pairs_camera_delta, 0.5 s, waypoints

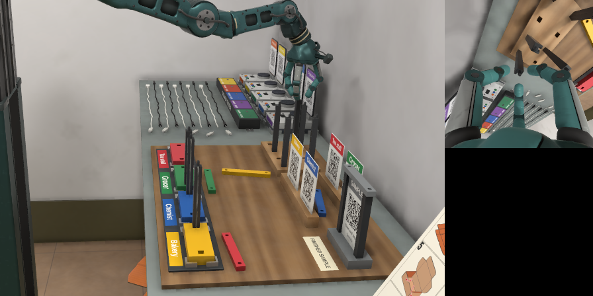R 227 -162 1660, -5 93 36, -98 2 -19, 37, tips 0 -27 152, 23 13 152, -23 14 152. Base. Camera 633, 5 -93 -36

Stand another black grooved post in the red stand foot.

position x=-5 y=+90 z=+35 rotation rx=+0.0 ry=+0.0 rz=+0.1 grip=-1 thumb thumb_x=+0 thumb_y=+1 thumb_z=+0 index index_x=+0 index_y=+0 index_z=+0 middle middle_x=-1 middle_y=+0 middle_z=+0 | base forward=+0 left=+0 turn_left=+0.0
